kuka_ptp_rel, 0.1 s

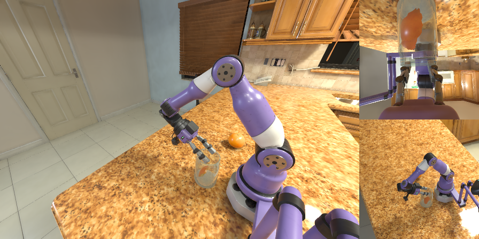R joints -9 31 104 30 105 -25, 154 25 128, -85 0 -53, 0 -100 0, 38. Camera 53 327 433, 51 -70 -49, -81 -59 0

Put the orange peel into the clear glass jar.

PTP_REL {A1 0.37, A2 -1.95, A3 0.06, A4 -2.65, A5 0.79, A6 2.52}
